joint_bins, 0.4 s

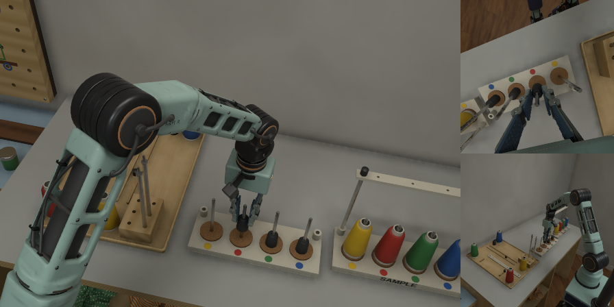R joints 21 34 -11 96 7 51 -30, 476 -258 118, -1 0 -100, 9 100 0, 25. Torso joints 386. Base. Camera -209 -309 1028, 69 10 -72, 20 -98 6

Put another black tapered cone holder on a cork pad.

130 141 130 130 131 114 126 75 128 128 128 128
